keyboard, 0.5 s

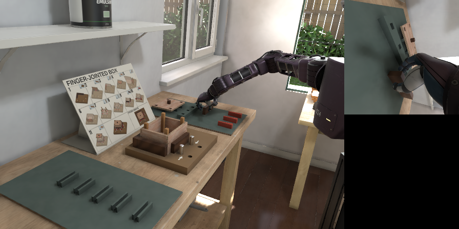R 197 509 1395, 23 87 44, -88 0 47, 34, tips 13 16 104, 20 63 105, 6 62 105, -8 34 55, -17 33 50. Base. Camera 549, 2 37 93, 100 -5 0

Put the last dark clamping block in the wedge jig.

> x14 thumb 0 6 0 index 0 -8 0 middle 0 -8 0
